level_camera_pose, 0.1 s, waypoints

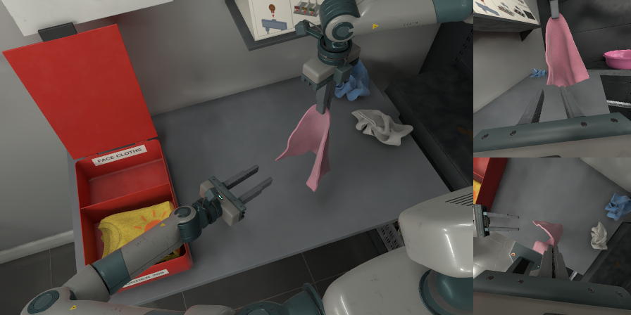R 170 753 636, 0 100 0, 79 0 61, 3. L 15 942 555, 73 24 64, 66 0 -75, 43. Base. Camera 1126, -5 83 55, 100 6 0
R543688409500600500579500561003 L504736389573524564566500425043 B500500500

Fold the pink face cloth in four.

R542688409500600500579500562000 L504736390
